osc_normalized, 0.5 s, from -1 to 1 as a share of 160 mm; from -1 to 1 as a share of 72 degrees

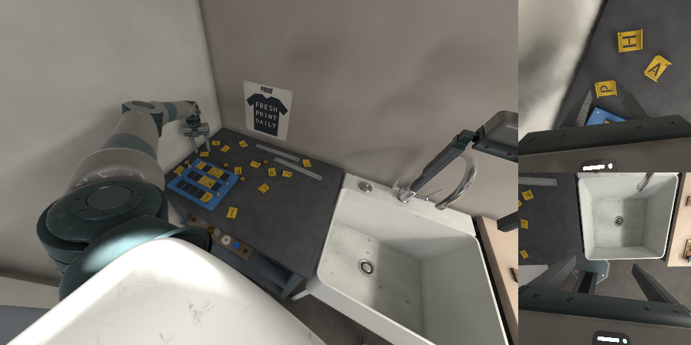R 504 -138 416, 0 0 -100, 0 -100 0, 128. L 513 803 35, 0 0 -100, 71 -70 0, 61. Base. Head 39 48. Camera 117 52 709, 52 42 -75, 63 -78 0

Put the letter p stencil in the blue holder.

[0.000, 0.000, 0.000, 0.000, 0.000, 0.000, -1.00, 0.013, -0.018, -0.085, -0.001, 0.001, -0.007, 0.05, 0.000, 0.000, 0.000, 0.000, 0.000]
